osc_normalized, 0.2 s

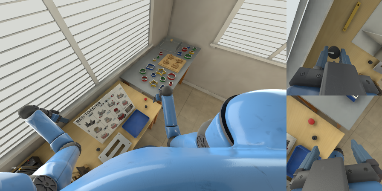R 479 -277 161, 29 -4 -96, -13 -99 0, 94. L 505 486 176, 13 -12 -98, -53 -85 4, 35. Base. Camera 99 -21 874, 54 -15 -83, -27 -96 0

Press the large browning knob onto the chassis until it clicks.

[0.000, 0.000, 0.000, 0.000, 0.000, 0.000, -1.00, 0.000, 0.000, 0.000, 0.000, 0.000, 0.000, 0.46, -0.130, 0.228, 0.075]
